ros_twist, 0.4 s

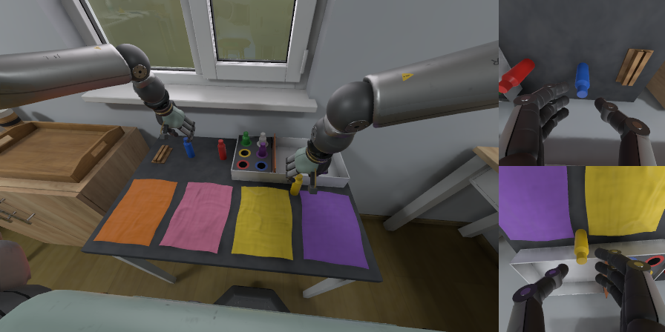R 502 -134 137, 34 -1 -94, 0 100 0, 41, tips 0 -30 145, 23 28 147, 0 28 147, -23 28 147. L 666 325 138, 33 0 -94, 1 100 0, 39, tips 0 29 145, 23 -28 147, 0 -27 147, -23 -28 147. Base. Head 5 48. Camera 133 8 571, 66 6 -75, 9 -100 0

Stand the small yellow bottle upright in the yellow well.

right_twist: {linear: {x: 0.000, y: 0.000, z: 0.000}, angular: {x: 0.00, y: 0.00, z: 0.00}}
right_gripper: {position: 0.041}
right_thumb: {thumb_x: 0.000, thumb_y: 0.000, thumb_z: 0.000}
right_index: {index_x: 0.000, index_y: 0.000, index_z: 0.000}
right_middle: {middle_x: 0.000, middle_y: 0.000, middle_z: 0.000}
right_ring: {ring_x: 0.000, ring_y: 0.000, ring_z: 0.000}
left_twist: {linear: {x: 0.002, y: -0.004, z: 0.000}, angular: {x: 0.00, y: 0.00, z: 0.00}}
left_gripper: {position: 0.039}
left_thumb: {thumb_x: 0.000, thumb_y: 0.000, thumb_z: 0.000}
left_index: {index_x: 0.000, index_y: 0.000, index_z: 0.000}
left_middle: {middle_x: 0.000, middle_y: 0.000, middle_z: 0.000}
left_ring: {ring_x: 0.000, ring_y: 0.000, ring_z: 0.000}
cmd_vel: {linear: {x: 0.000, y: 0.000}, angular: {z: 0.000}}
head: {pan: 0.00, tilt: 0.00}
